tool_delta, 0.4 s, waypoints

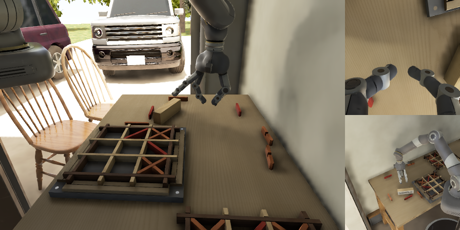R 128 298 735, -4 100 1, -93 -4 36, 19, tips 0 -22 176, 30 125 157, 0 20 178, -30 124 157. Base. Camera 396, -1 44 90, 100 3 0

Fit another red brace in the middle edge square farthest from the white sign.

R386403510505501472501t500500500i500499501m500500500r500500500 B500500500
